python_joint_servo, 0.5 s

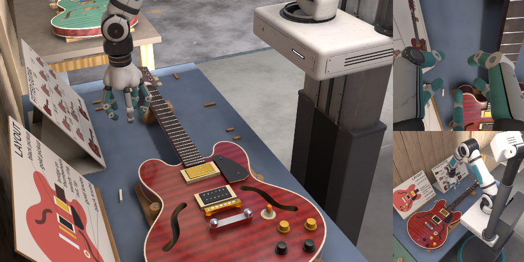R joints 12 41 108 -1 30 -134, 550 -107 148, 0 0 -100, -53 85 0, 69, tips 0 -49 147, 37 -12 147, 22 30 147, -24 33 147, -36 -12 147. Torso joints 884. Base. Camera 742 967 802, -29 -78 -56, -93 37 -3
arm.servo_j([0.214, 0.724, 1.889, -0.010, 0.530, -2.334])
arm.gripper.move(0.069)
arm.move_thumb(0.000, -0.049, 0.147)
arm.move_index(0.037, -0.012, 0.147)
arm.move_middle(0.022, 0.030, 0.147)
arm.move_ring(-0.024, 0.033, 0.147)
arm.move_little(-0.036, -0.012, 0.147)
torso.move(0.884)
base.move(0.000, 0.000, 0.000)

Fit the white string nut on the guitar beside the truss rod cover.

arm.servo_j([0.019, 0.812, 1.743, 0.001, 0.591, -2.834])
arm.gripper.move(0.038)
arm.move_thumb(0.000, -0.027, 0.146)
arm.move_index(0.025, -0.008, 0.147)
arm.move_middle(0.015, 0.021, 0.147)
arm.move_ring(-0.015, 0.021, 0.146)
arm.move_little(-0.025, -0.008, 0.146)
